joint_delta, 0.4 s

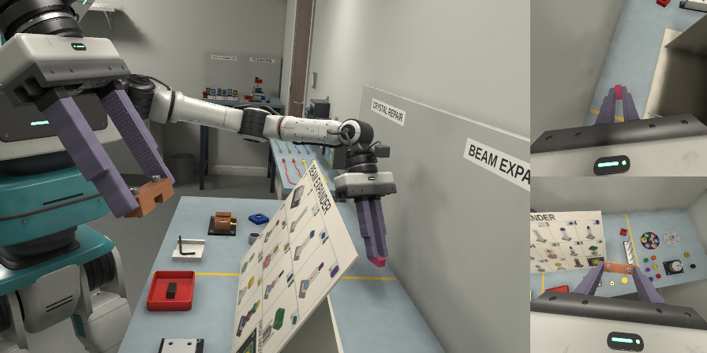R joints 102 37 -68 96 -98 91 37, 565 -123 345, 52 22 -83, 39 -92 0, 67. L joints 69 52 -59 64 -94 69 -21, 656 381 103, 44 -29 -85, -47 -88 6, 15. Torso joints 391. Base. Camera 897 -366 497, -56 77 -31, 80 60 6

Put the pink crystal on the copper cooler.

R500501501501500500501490 L586523510576445561791495 B500500500
